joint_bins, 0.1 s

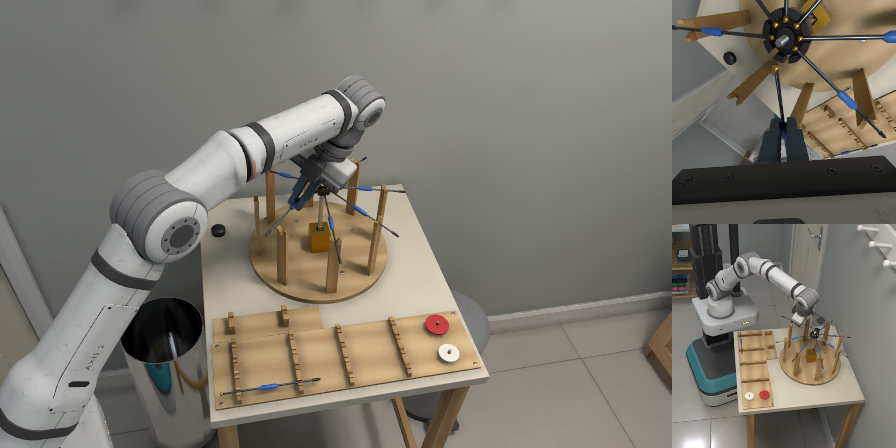R joints -16 39 53 15 108 165, 600 207 198, -40 14 -91, 47 -81 -34, 7. Torso joints 285. Camera 235 -482 880, 40 61 -69, 87 -50 6

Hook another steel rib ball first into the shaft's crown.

128 130 127 127 130 129 0 128
